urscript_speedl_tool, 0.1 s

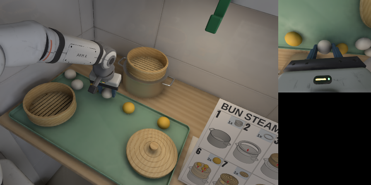R -58 588 552, 5 98 20, -97 0 25, 48. Camera 1432, 9 72 69, 99 -13 0

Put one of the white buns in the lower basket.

speedl(in_tool([-0.093, -0.047, -0.193, 0.17, 0.01, 0.81]), a=5)
rq_move(145)
